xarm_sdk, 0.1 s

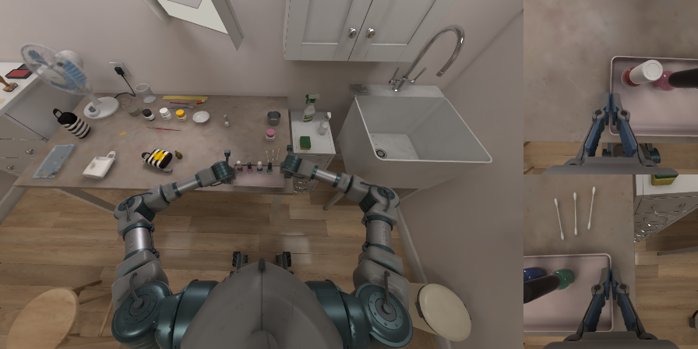R 590 -118 775, 42 1 -91, -3 -100 -2, 2. L 561 150 776, 43 -2 -90, -4 -100 1, 2. Base. Head 0 60. Camera 125 1 1554, 49 0 -87, 0 -100 0
right.set_servo_cartesian([590.0, -118.5, 775.4, -178.7, -24.5, -2.1])
right.set_gripper_position(19)
left.set_servo_cartesian([561.2, 149.9, 776.0, 179.4, -25.2, -1.8])
left.set_gripper_position(19)
base.move(0.0, 0.0, 0.0)
head.move(0.1, 60.1)

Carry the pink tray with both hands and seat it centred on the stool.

right.set_servo_cartesian([590.1, -119.3, 780.8, -178.6, -24.6, -2.2])
right.set_gripper_position(2)
left.set_servo_cartesian([561.2, 151.2, 780.3, 179.5, -25.3, -1.9])
left.set_gripper_position(0)
base.move(0.2, 0.0, 0.0)
